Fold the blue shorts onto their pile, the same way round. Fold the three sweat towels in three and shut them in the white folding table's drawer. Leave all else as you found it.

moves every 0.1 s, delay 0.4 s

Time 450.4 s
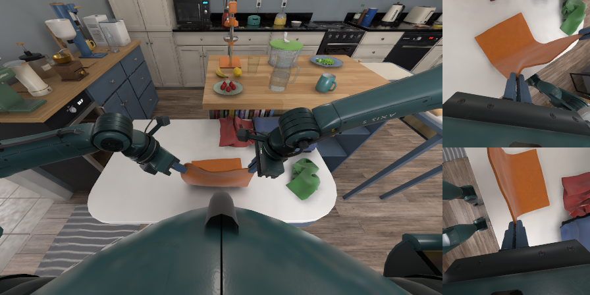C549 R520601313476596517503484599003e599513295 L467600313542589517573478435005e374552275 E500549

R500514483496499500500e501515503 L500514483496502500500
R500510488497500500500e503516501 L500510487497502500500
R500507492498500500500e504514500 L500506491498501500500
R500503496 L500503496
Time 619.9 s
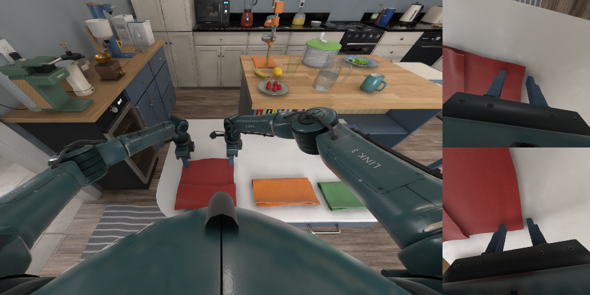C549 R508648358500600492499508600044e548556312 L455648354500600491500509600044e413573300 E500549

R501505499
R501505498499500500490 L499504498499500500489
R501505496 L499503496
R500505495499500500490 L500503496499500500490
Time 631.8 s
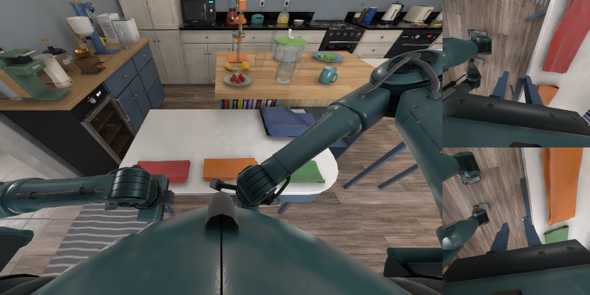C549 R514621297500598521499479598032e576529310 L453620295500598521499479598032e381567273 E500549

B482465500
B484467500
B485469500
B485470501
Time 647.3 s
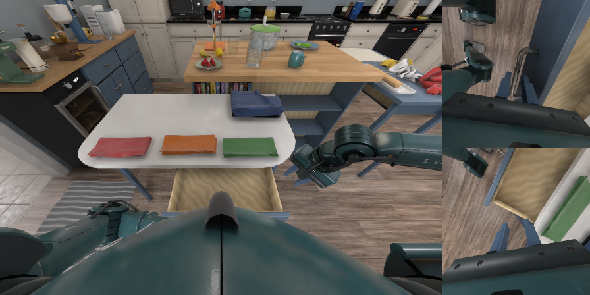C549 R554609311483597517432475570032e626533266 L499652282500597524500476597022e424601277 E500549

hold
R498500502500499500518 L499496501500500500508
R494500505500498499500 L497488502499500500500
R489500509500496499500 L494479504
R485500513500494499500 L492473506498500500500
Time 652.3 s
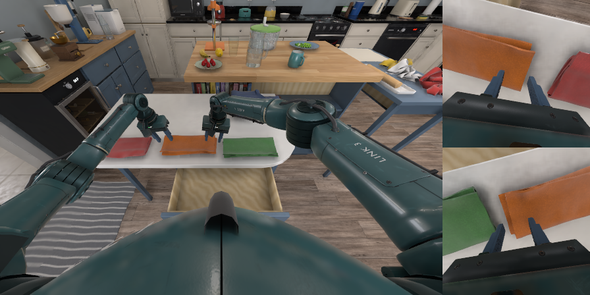C549 R486626372484598510401484499050e543551312 L431627370516598510401517500050e405578292 E500549

R500509501500500499500 L501509500
R501507500 L500507501
R500504500 L500505501500500501500
hold
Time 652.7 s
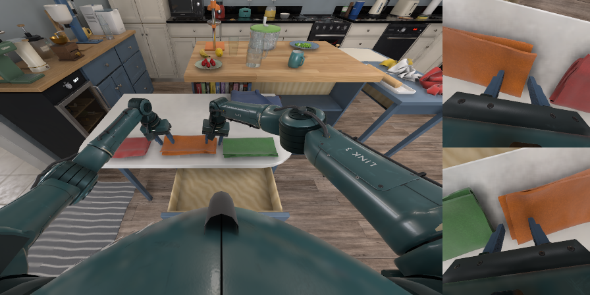C549 R486632372486598510401486500050e538555310 L431633371514598509401515500050e407580292 E500549

R499504500500500500495 L501502500500500500495
R498504500 L502502500500500499500
R498503500500500501494 L501503500500500498492
R497503500500500502500 L502502500
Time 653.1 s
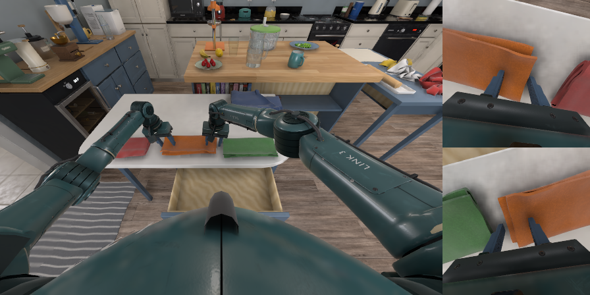C549 R486633373486598510401486500050e537556310 L431635371514599510401514500050e408580293 E500549

R499503500499500502492 L501502500500500499496
R497503500499500502500 L502502500500500498500
R499503500500500502495 L501503500499500497493
R498503500500500502500 L502502500499500497500
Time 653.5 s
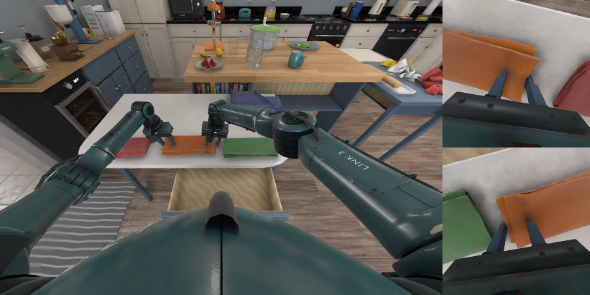C549 R485633373485598511401485499040e536556310 L433635371515598510401515500038e408580293 E500549

R499503500500500502494 L501502500500499498495
R498503500500501502500 L502502500500499498500
R499503500500501502494 L501502500500500498494
R498503500499500502500 L502502500500500498500
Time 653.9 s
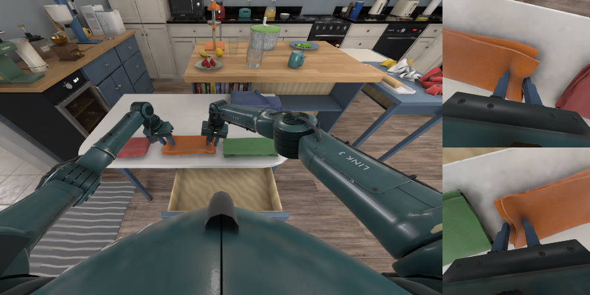C549 R484633373481598510402481499029e537556310 L434635371519598510402519501028e408581292 E500549

R499503500499500501495 L501502500500500499495
R498503500 L502502500
L501502500499500500500
hold
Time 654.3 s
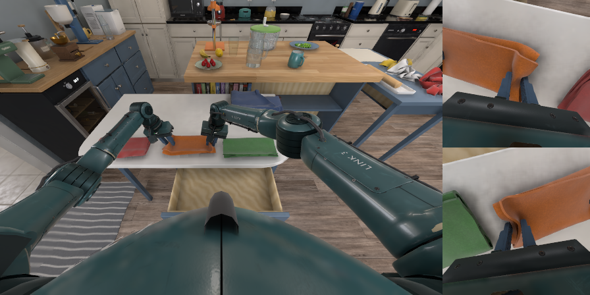C549 R483633373477597511403477500019e538557310 L435634371522597510403523500019e408581292 E500549

hold
L501502500500500500496
R500503500500500500492 L501502500500500500490
R500503500500500500492
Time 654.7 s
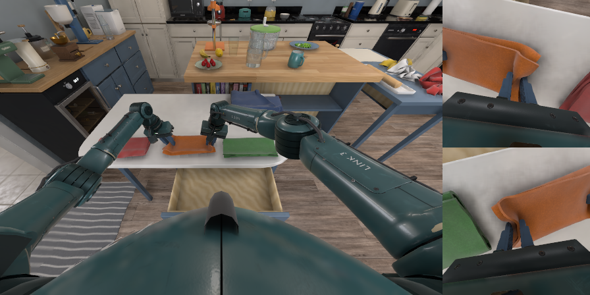C549 R482633373476597510403476500015e538557310 L436634371524597510403524500017e408581292 E500549

R501503500500500499494 L499502500500500501493
R502504499500500499495 L499502500500500501493
R502504499500500499495 L499502500500500501493
R502505499499500499495
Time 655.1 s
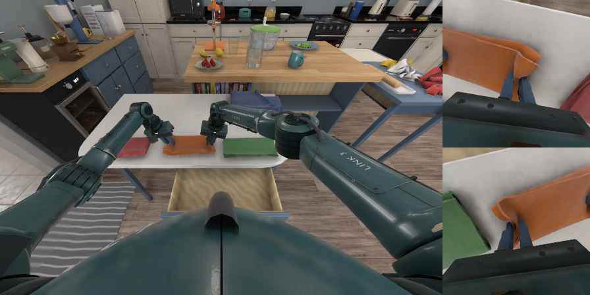C549 R482633373475596510403475500011e538557310 L436634371524597510403524500014e408581292 E500549

hold
L499502500499500500500
hold
hold
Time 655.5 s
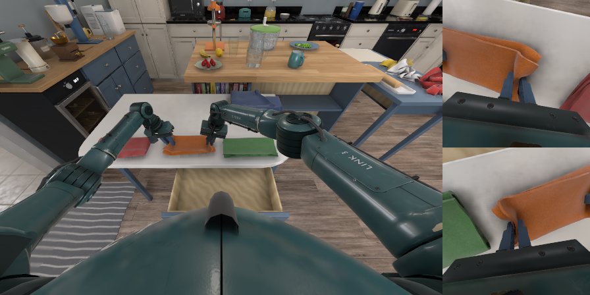C549 R482633373475596511403475500009e539557310 L436634371524597510403524500013e408581292 E500549

hold
hold
hold
hold
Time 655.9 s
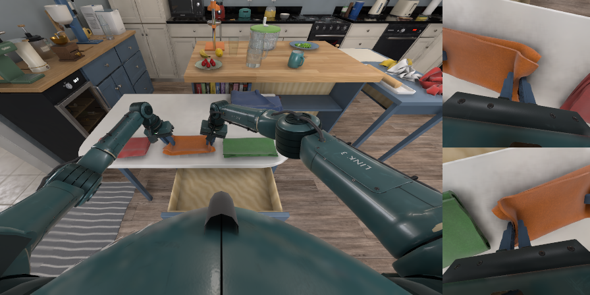C549 R482632373475596511403475500009e538557310 L436634371524597510403524500013e408581292 E500549

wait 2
R502503499 L499500500
R502500498 L499497499
R503496497 L499493498
R503492496 L499489498
R502489496 L499487498e492494500
R502487496 L498485498e492494499
R502486496 L498485497
R503485497 L498486497
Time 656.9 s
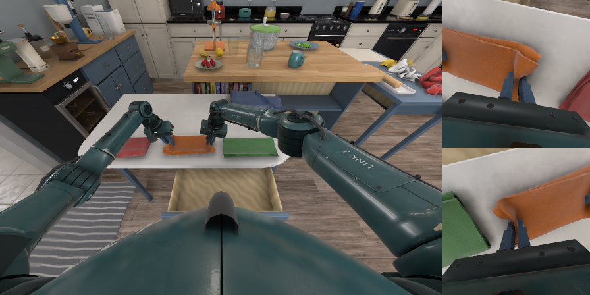C549 R482631372476596510403476500008e540556311 L436633370524597510403524500013e408581292 E500549

R502487497 L498487497
R502489498 L498489498
R502492498 L498492499
R502495499 L498494500
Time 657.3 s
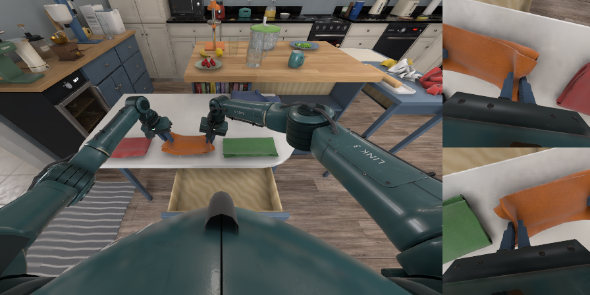C549 R482626371476597510403476500008e544552312 L436627369524597510403524500013e405579291 E500549

hold
R503499500
hold
hold
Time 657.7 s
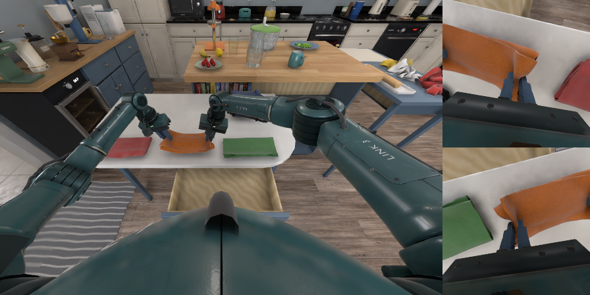C549 R482622369476597510403476500008e547549313 L436623368524597510403524500013e404579291 E500549

R506499497 L502499496
R510499493 L507499491
R516498488e526489501 L512499486
R519498483 L515499483
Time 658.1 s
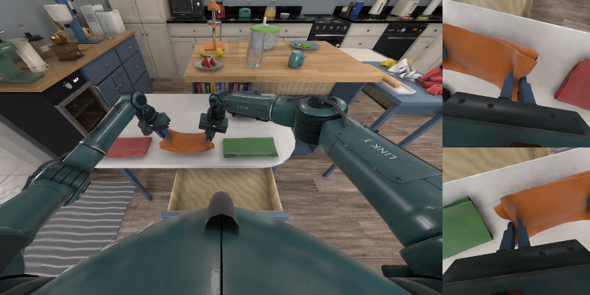C549 R482621369476597510403476500008e547549313 L436622368524597510403524500013e404578291 E500549

R521498480 L518498480
R523498478500500499500 L520498478
R523498478 L520498478
R523498478 L520499478
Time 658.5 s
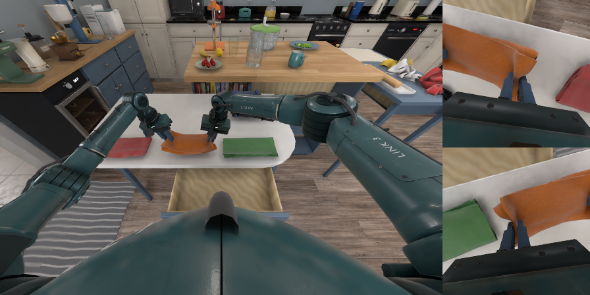C549 R486621365476597510403476500008e556545314 L440621364524597510403524500013e403581288 E500549

R523498478 L521499477
R523497478 L521499477
R523498478 L521498478
R523499478 L521498478
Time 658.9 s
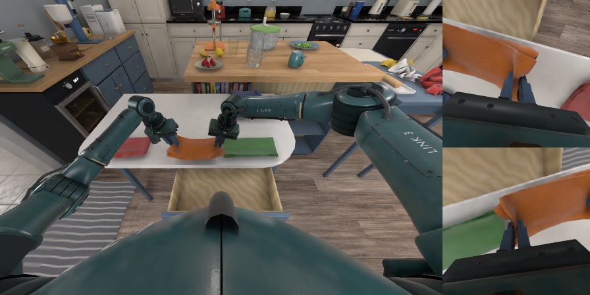C549 R493620357476596510403476500008e566542313 L447621357524597510403524500013e402584286 E500549

R523498477 L522498478
R522498477 L521499478
R522500477e523492489 L521500477499500501500e503504498
R521501477e521493489 L520501476e505507496
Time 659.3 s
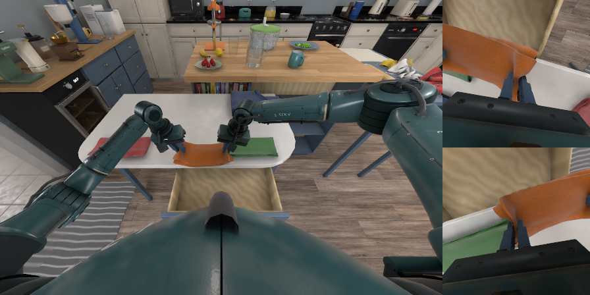C549 R502619348476597510403476500007e578539311 L456620348524597510403524500013e403587282 E500549

R519502476498499500500e520496489 L518503475498501501500
R518504476497499500500 L517505474497501500500
R517506475497499499500 L516506475497501500500
R516508475497499499500 L515508474496501500500
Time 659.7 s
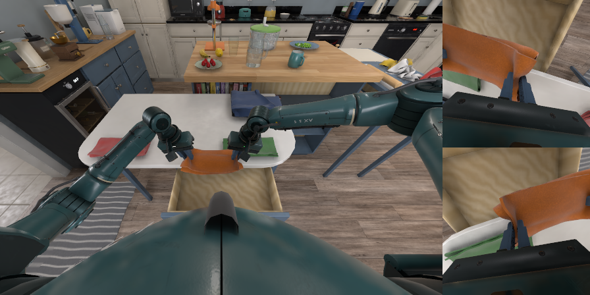C549 R512619338476597510403476500007e590536305 L466619337524597510403524500013e405591280 E500549

R514511478497499500500 L513511477
R512515482497500500500 L510515482497500501500
R508520488 L507520488
R505524492 L503525493
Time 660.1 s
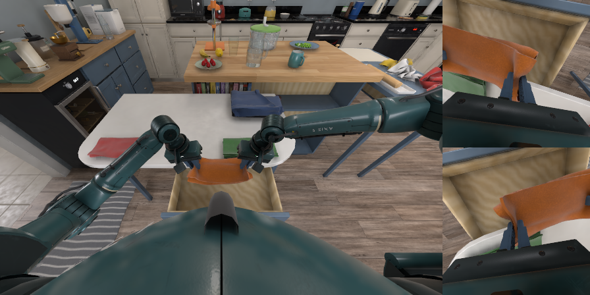C549 R519620329476597507403476500008e596536302 L473621328524597507403524500013e407594278 E500549

R503527497 L501528496
R501530499 L499530499
R501531500 L499531500
R500531501e490515505 L499532500
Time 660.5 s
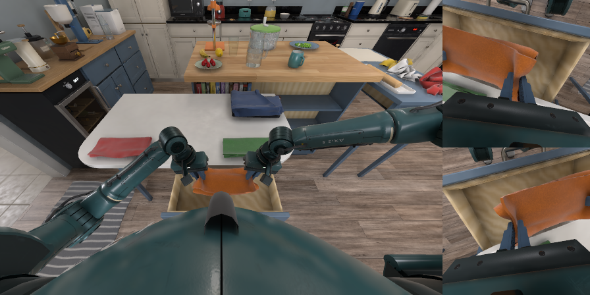C549 R524628321476597504403476500007e600540299 L478628320524597503403524500013e409598273 E500549

R501531501 L499532500
R501532501 L498532501500500500500
R501531500 L499531501
R500531500 L499531500
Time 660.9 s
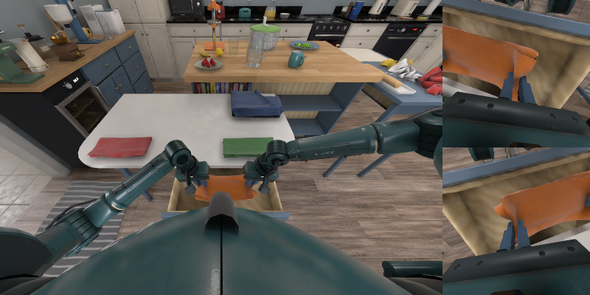C549 R524638320476597503403476500008e599545299 L478639319524597503403524500013e409600270 E500549

R501527500 L499527500
R501523501 L498523500
R501517501 L498518500
R501512501 L498512500
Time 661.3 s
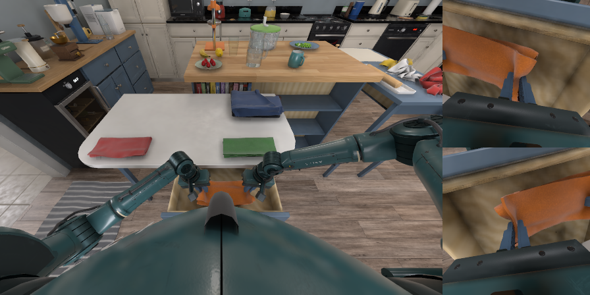C549 R524652320476597503403476500007e594554301 L478654319524597502403524500013e410602266 E500549

L499506500
R501503501
hold
hold
